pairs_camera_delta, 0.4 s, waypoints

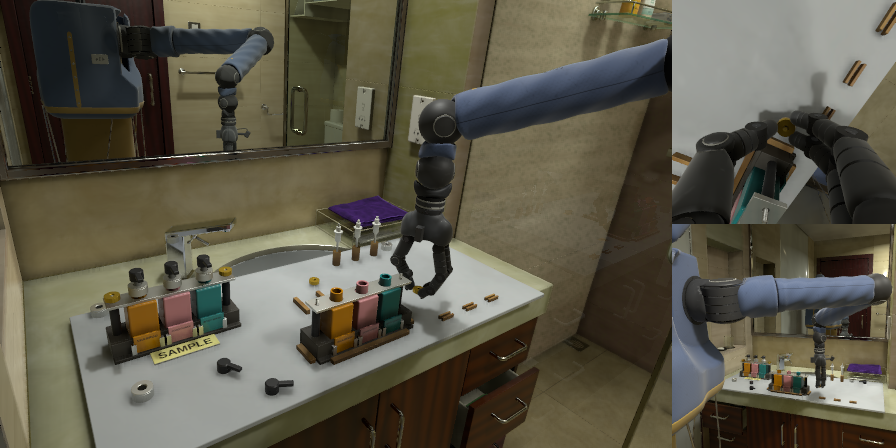R 185 136 975, -6 93 37, 85 24 -48, 15, tips 0 -20 176, 15 17 178, -15 17 178. Base. Camera 1348, 6 -93 -37

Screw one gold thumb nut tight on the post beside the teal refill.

position x=-32 y=-69 z=-68 rotation rx=+1.3 ry=-23.5 rz=-10.3 grip=-15 thumb thumb_x=+0 thumb_y=+9 thumb_z=-3 index index_x=+0 index_y=-7 index_z=-2 middle middle_x=+0 middle_y=-7 middle_z=-2 | base forward=+0 left=+0 turn_left=+0.0
